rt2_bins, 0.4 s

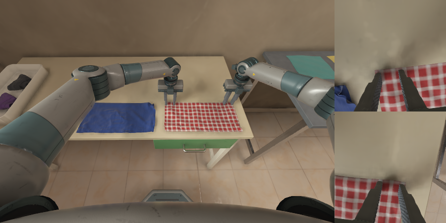R 672 -365 817, 0 0 -100, 0 -100 0, 34. L 671 -17 814, 0 0 -100, -1 -100 0, 36. Base. Head 0 55. Camera 129 -2 1502, 57 0 -82, 0 -100 0

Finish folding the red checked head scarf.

0 128 132 127 128 128 128 208 127 124 127 128 128 128 211 128 128 128 128 128
